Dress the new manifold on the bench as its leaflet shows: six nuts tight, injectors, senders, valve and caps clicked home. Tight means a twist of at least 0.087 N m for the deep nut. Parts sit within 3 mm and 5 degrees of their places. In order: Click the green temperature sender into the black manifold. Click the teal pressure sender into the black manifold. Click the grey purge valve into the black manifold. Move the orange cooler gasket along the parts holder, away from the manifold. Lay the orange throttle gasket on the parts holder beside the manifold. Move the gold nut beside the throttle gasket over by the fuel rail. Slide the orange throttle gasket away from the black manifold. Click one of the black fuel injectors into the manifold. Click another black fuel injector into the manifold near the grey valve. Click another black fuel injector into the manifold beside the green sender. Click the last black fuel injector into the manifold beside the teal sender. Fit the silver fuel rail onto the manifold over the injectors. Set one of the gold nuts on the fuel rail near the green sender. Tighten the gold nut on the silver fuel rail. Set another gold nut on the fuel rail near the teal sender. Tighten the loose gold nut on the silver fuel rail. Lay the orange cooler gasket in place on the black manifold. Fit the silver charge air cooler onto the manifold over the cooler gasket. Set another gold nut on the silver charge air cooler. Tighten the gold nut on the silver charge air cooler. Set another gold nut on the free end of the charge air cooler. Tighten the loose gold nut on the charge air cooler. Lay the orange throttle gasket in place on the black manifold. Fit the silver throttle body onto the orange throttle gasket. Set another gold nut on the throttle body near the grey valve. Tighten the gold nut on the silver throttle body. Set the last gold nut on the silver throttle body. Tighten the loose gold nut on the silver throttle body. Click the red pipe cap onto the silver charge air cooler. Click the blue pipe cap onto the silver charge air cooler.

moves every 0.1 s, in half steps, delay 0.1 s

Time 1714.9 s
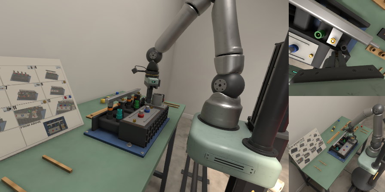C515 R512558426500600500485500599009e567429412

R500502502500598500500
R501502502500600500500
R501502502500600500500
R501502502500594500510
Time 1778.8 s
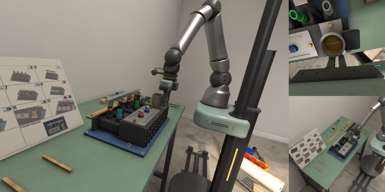C515 R533558417500600500558500581009e579432458

R500502500500558500506
R500500500500520500500
hold
R500500500500492500500
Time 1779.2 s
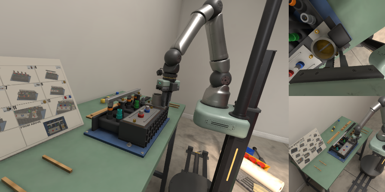C515 R533558417500600500583500556015e580432456

R500500500500458500500
R502500500500420500500
R501500502500402500500
R501500504500398500500
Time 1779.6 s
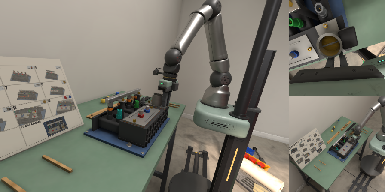C515 R533558417500600500554500584015e579432457

R499500504500398500500
R500500502500406500485e483506527
R500500500500442500500
R500500500500480500500
